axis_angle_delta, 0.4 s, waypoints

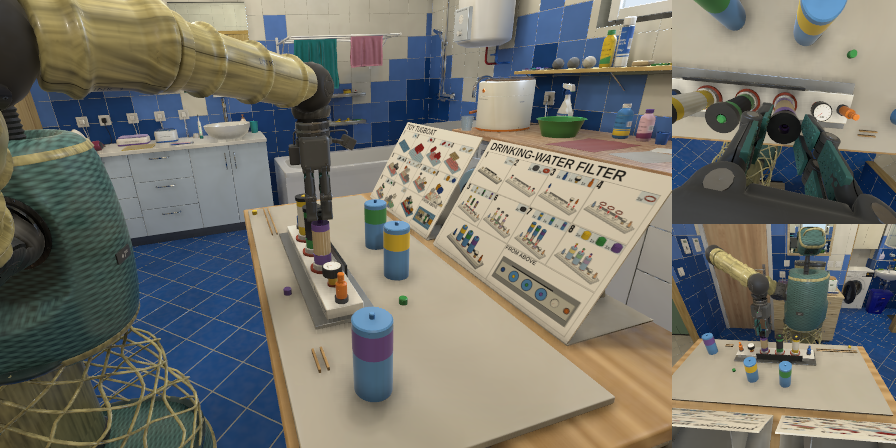R 670 -101 183, 1 0 -100, 2 -100 0, 39. Base. Camera 671 -818 431, 4 93 -37, 100 -7 -5

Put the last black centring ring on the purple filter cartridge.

position: 0.0 0.0 -1.4; rotation: -0.01 0.98 -0.21 0.2; gripper: 3.6
base: 0.0 0.0 0.0
